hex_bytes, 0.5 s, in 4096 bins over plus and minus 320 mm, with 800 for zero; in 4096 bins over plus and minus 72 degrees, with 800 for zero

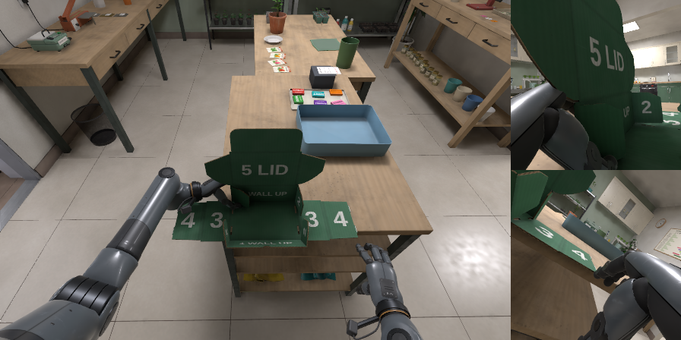R 296 671 228, 5 86 51, 17 -51 84, 96, tips 17 -11 122, 29 104 124, 6 105 125, -18 106 121. L -38 625 446, 81 58 -12, -50 57 -65, 55, tips 20 -11 121, 27 -83 125, 6 -83 125, -16 -84 121. Base. Head 0 49. Camera 1438, 0 75 66, 100 0 0

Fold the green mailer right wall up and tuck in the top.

7F07C585F7E37D97E30008008008008008008008008008008008008007FF7FD8008008008004D3800800800800800800800800800800800800800800800800800
